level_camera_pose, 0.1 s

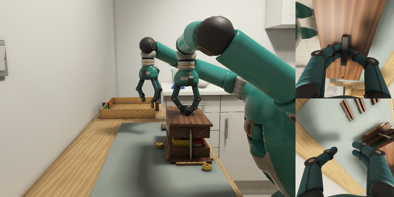R 1 196 1146, 0 100 0, 85 -1 -52, 36, tips 0 -27 145, 12 26 147, -12 26 147. L 139 203 944, 0 100 0, -100 0 0, 10, tips 0 13 144, 12 -13 146, -12 -14 146. Base. Camera 1197, 0 17 99, 100 2 0
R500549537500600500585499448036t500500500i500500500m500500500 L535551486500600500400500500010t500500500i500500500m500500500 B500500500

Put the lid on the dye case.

R500549537500600500585499448037i500501500m500501500 L535550486500600500400500500000t500477487i500521490m500519491
